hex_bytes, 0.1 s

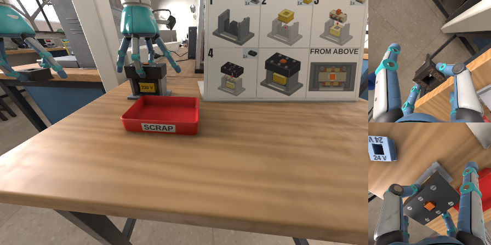R -101 72 358, 0 100 0, -10 0 -99, 52, tips 0 -31 122, 85 0 117, 0 34 122, -80 0 120. L -377 73 325, -1 100 0, 10 0 100, 38, tips 0 26 123, 75 0 122, 0 -26 123, -75 0 122. Base. Head -12 34. Camera 146, 0 57 82, 100 0 0

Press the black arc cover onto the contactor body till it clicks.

7FF7FD7F6800800800B1680071A84D800800800800940874800800800800800800800800800D03800800800800800800800800800800800800800800800800800
